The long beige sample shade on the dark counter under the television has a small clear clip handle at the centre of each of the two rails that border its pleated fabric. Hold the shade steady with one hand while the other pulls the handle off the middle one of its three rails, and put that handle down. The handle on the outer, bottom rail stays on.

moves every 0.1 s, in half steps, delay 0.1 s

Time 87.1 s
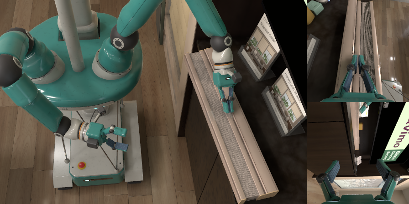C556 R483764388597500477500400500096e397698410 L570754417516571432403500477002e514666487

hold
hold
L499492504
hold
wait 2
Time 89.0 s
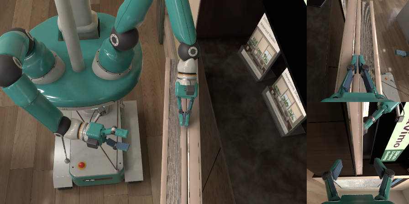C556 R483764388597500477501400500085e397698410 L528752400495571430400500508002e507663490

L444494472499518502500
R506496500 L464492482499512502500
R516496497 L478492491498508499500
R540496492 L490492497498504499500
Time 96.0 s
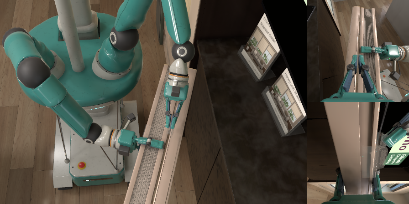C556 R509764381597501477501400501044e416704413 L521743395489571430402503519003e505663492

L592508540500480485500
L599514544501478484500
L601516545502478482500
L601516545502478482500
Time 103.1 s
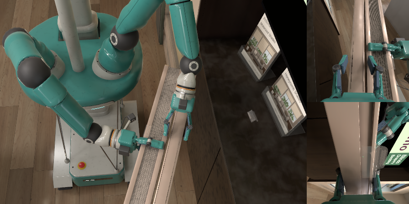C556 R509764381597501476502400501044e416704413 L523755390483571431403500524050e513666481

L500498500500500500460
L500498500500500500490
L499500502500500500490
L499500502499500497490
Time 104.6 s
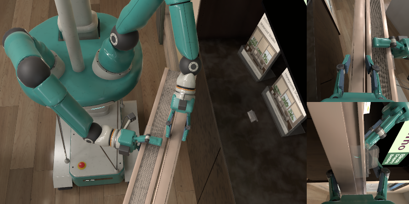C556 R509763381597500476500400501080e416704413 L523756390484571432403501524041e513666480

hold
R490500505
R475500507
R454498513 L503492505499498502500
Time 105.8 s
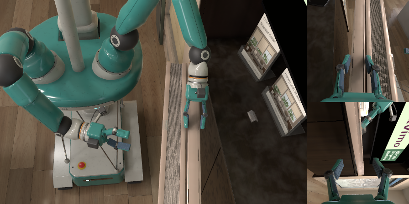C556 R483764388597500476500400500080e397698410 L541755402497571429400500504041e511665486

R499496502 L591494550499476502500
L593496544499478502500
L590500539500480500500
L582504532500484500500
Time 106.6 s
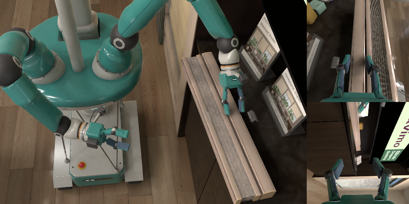C556 R483763388597500476500400500080e397697410 L577759418516571432403500477041e520670484

L509510505498500499500
L503506503
L499502502
hold
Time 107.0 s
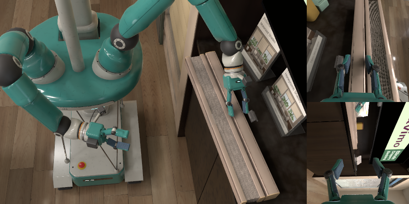C556 R482763388597500476500400500080e397697410 L581762418517571432403501476041e524672483

hold
L499500504499500502514
hold
hold
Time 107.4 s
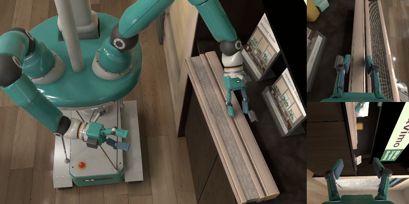C556 R482763388597500476500400500080e397698410 L580762419517571432403501476041e524672483

hold
hold
hold
L500496500
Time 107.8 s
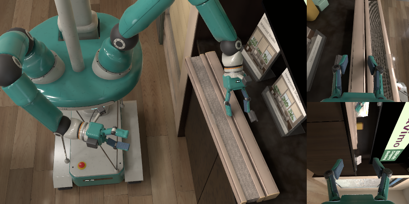C556 R482763388597500476500400500080e397698410 L580762419517571431403500476055e524672483

L499490502
L499482504
L496468511
L491456516
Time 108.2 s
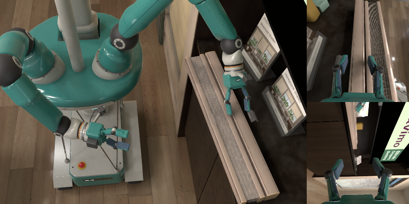C556 R482763388597500476500400500080e397697410 L580760419517571431403500476055e523671484

L477446520
L460446519
L437454505
L420464489
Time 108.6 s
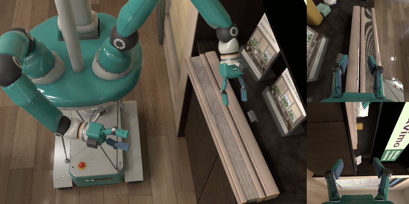C556 R482763388597500476500400500080e397698410 L574750423517571432403501476055e514666488

L410470480
L412472479
L431478485
L455486490
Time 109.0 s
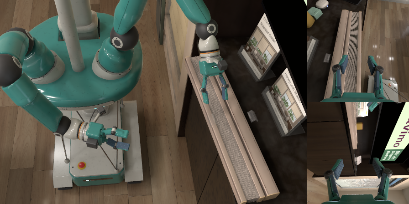C556 R482763388597500476500400500080e397698410 L554743419518571432403501476055e498661496

L478492495
hold
hold
L500498500
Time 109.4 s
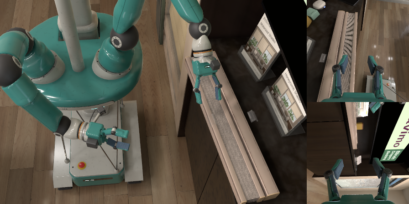C556 R482763388597500476500400500080e397697410 L551742418517571432403500476055e497661498

hold
hold
hold
hold
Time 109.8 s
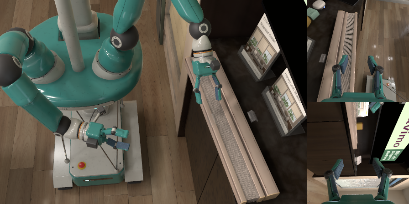C556 R482763388597500476500400500080e397697410 L551742418517571431403500476055e497661498

hold
hold
hold
hold
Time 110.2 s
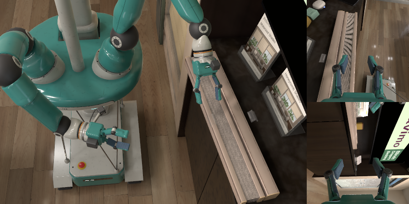C556 R482763388597500476500400500080e397697410 L551742418517571431403500476055e497661498

done
